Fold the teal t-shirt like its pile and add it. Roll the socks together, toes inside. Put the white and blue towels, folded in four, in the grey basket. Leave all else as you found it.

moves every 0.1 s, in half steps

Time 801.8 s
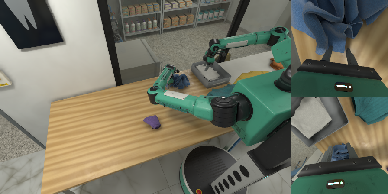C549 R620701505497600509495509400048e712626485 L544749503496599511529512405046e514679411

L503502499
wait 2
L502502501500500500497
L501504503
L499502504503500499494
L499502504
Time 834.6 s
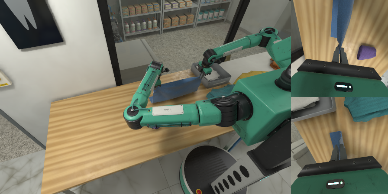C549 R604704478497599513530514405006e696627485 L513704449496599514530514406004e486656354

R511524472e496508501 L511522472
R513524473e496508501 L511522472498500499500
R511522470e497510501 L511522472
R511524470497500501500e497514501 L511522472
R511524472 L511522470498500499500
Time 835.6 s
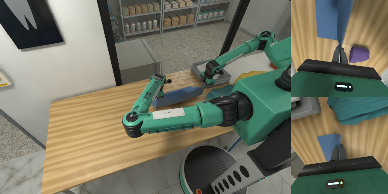C549 R609717464497599511530511405006e695633485 L517717435497599511530511405004e485655343

R505508489 L504508489498500499500
R504504495
L503500497
hold
hold
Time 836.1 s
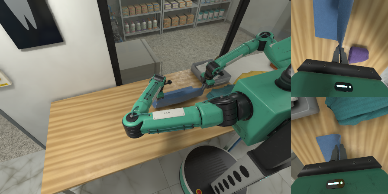C549 R609718463497599511530511405006e695634486 L517719434497599510530510405004e485655342

L503496499
hold
L502496501
hold
L502498501
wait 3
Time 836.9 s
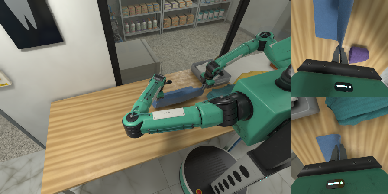C549 R609718463497599511530511405006e695634486 L517718435497599510530510405004e485655342

R501498504496500499500 L501498503497500501500
R500500508494500498500 L500498508496500501500
R498502512490500499500 L496500513492500498500
R495502515486500498500 L495502515489500496500
R493502521485500495500 L496502520485500495500
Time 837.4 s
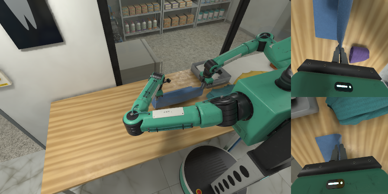C549 R608719466499600503530504405006e695636486 L516719437499600504530504405004e486658348

R495506524483500495500 L495504524483500495500e504516556
R495508524481500494500 L495506524483500495500
R495506524481500494500 L495504524482500497500
R495506524483500495500 L495506524482500497500
R495508522485500495500 L495508524483500495500
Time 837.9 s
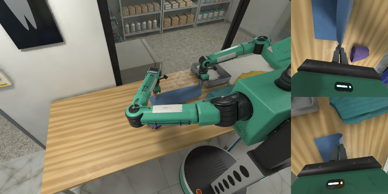C549 R606721473504599486529485406006e694642486 L514721444504599487530487405004e487662361

R493510523487500496500 L495510524485500495500
R493512523487500496500 L495512522487500496500
R495514522487500496500 L493514521487500496500
R495514522487500496500 L493514521486500498500
R495516522487500496500 L496516520484500497500
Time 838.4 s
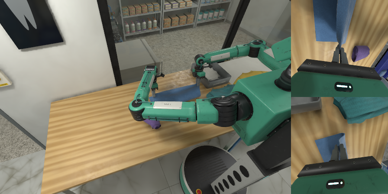C549 R604725479509596473529471409006e689648485 L512725451508596474529472408004e490666373

R495516522487500496500 L496516520485500495500
R494518519487500496500 L496516520487500496500
R494518519489500496500 L497516518489500496500
R497518518489500496500 L497518518489502496500
R497520518489500496500 L497520518489500496500
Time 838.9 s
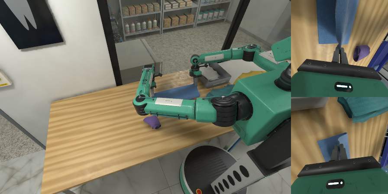C549 R602730485512591461527459413006e682654483 L510730456512592462527460412004e495670385

R497522516489500496500 L497522516486500498500
R497522516489500496500 L496522513488500498500
R497522516490500497500 L496522511490500497500
R496524511492500498500 L498524512490500497500
R496524511494500498500 L498526512492500498500
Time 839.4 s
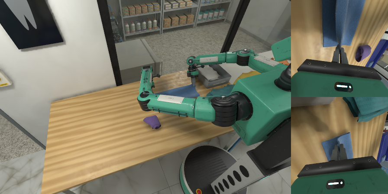C549 R600737490515586452526449418006e674661480 L508737461515587452526450417004e501673395

R498526512494500498500 L498524512494502498500
R499524510496500499500 L500522508
R500520506498500499500 L499518504496500501500
R501514503498500499500 L499514502
R502508501 L501510503498500499500
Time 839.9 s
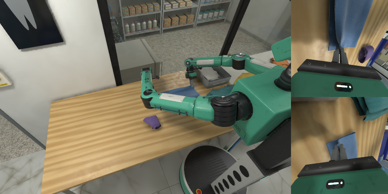C549 R599744493516584448525446420006e667667476 L507743463515584449525446419004e505676400

R503504499
R503500499
hold
hold
R504496499500500500505 L503496497500500500510
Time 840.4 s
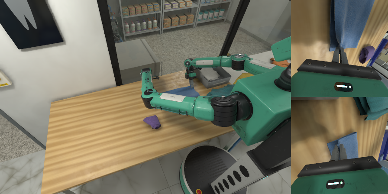C549 R599744493516584448525446420006e666667475 L507744464516584449525446419004e506676401

R504496499498500499506 L503496499500500500508
R503494497 L503494499
R501496496499500502506 L503494499498500499506
R503494499
R504494499500500500506 L503494499500500500507
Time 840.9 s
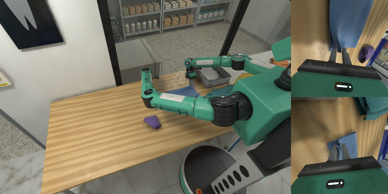C549 R599744493516584447525445420018e666667475 L507744464516584448525446420018e506676401

hold
R503494497 L503492499
R502490501502500501500 L502488501
R500482506504500501500 L501482504
R499474510504500501500 L499474510
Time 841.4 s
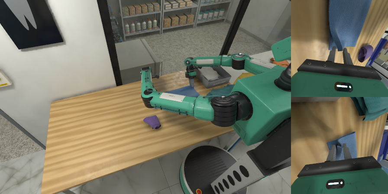C549 R599742493516584448525446420024e667666476 L507742464516584448525446420024e506675401

R498464512506500502505 L498464512502500501504e501472517
R498454512511500504500 L498452512508500502500
R499444510515500507506 L499444510513500504500
R500448506515498507500 L500446508515498505500
R501458504515494507500 L498452506513498504503
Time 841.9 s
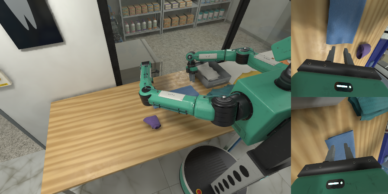C549 R598731497513589456527454415031e672656480 L506731467514588454526452416028e502668399

R497472501510486509500 L500460500511500504500
R494482498505476510504 L499468496510500503500
R490488493505472510500 L499472491510500503500
R485486489505472512500 L497472489510500503503
R481488486503472511500e483490495 L497474484508500502500
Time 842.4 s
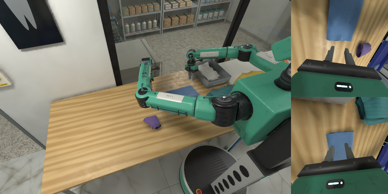C549 R595725497512594467549465420035e674652481 L505721467511593464528463411034e497665393

R479490485503474511504 L497476482508500502500
R476492484505474510500 L496478480508500502500
R472492483505472510500 L496480478508500502503
R470492480505472512500 L496480478510500503500
R470492480505472512504 L494480477510500503500
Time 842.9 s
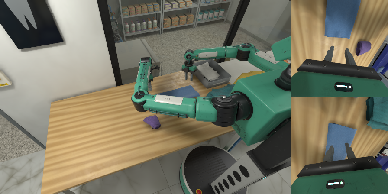C549 R587723492510596473571474435039e669650480 L503716462509596472528471409037e493662384

R470494480503472511500 L497480476508500502500
R470496480503474511500 L497480476508500502500
R472498481505474510500 L499480477510500503500
R475498480505472510505 L499478477508500502503
R477498480506472508500 L501478477508500502500
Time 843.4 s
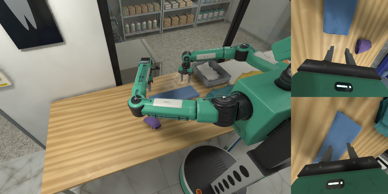C549 R579722487507598480588484455048e665649478 L502711455506598480529479407040e489660374

R478498483506472506500 L501478477508500502500
R478500483506472506500 L501478477508500502500
R477502480505472506504 L501476475508500502500
R477502478505470506500 L504478474506500502500
R477502478506470506500 L504478474506500502503
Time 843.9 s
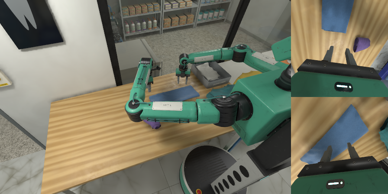C549 R572723482506599487598491480052e659649475 L502706449504599487529486405040e487657364

R477502478507472504500 L504478472508500502500
R475504478507472504504 L505478470508500502500
R474506475506472506500 L503478470508500502500
R476506476505472506500 L505480470508500502500
R476506476505472506500 L507480471506500502500
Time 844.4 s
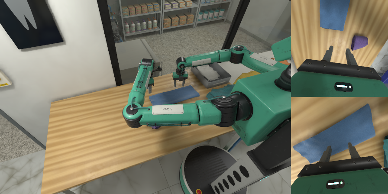C549 R565724477504600494600496504056e654650472 L502701442502600493530493405043e485653353

R476508476506472506504 L506480468506500502503
R480508477507474504500 L507482471506500502500
R483506480505478504500 L506484475506500502500
R488504486503484503500 L505486483
R491502489501490503500 L504490487502500501500
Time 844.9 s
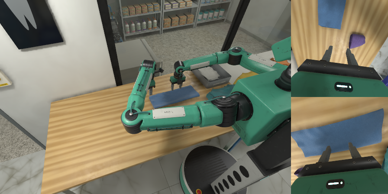C549 R559727471501600499596499527060e649650470 L503697435500600499530499404046e485650344

hold
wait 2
R503498499
hold
hold
R503504499
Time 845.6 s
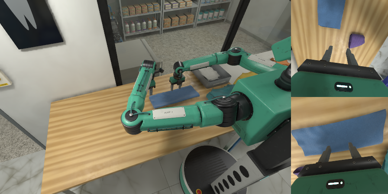C549 R558727470501600500595499530060e649651469 L503696434500600499530499404046e485649343

R503512499500498500500
R503518499
R501524498
R501530498
R501534496501500503500
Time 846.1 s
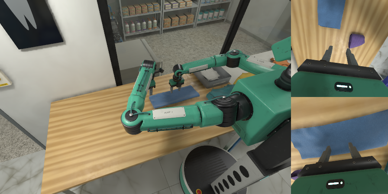C549 R557734470501600500595499531060e648654468 L503696434500600499530499404046e485649343

R501536496
R501536498502500501503
R501532498
R501526496500500500500
R503520499
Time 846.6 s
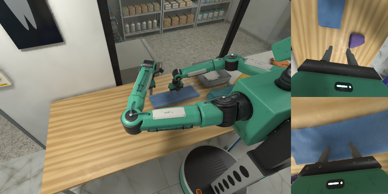C549 R557743470500600500595500531063e646660466 L503696434500600499530499404046e485649343

R503514499
hold
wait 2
R503498499
hold
R503504499
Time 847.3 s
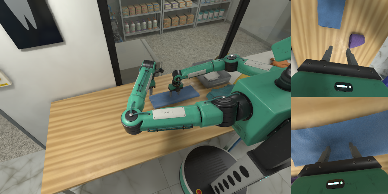C549 R557745470500600500595500531063e646661465 L503696434500600499530499404046e485649343

R503508499
R503510499
R503510499
R503508499
R503506499
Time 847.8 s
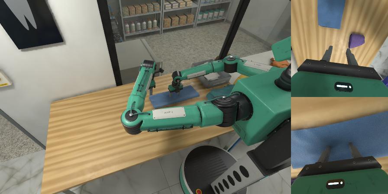C549 R557748470500600500595500531063e646663465 L503696434500600499530499404046e485649343

R503506497500500500497
R503506497500500500496
R503504499
R503504499500500500503
hold
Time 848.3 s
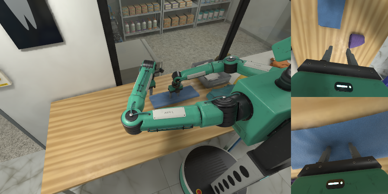C549 R557749470500600500595500531062e645664464 L503696434500600499530499404046e485649343

hold
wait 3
R503504499500500500494
hold
hold
hold
